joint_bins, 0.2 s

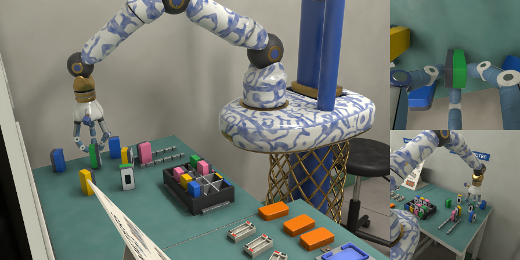R joints 5 52 -17 79 17 52 19, 597 -146 77, 0 0 -100, 71 -70 0, 30, tips 0 -22 146, 20 12 146, -20 11 145. Torso joints 561. Base. Camera 791 946 553, -41 -83 -38, -89 46 -4

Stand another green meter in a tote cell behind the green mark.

122 112 126 137 124 135 130 27 128 128 128 128 128 128 128 128 128 128 128 128 128
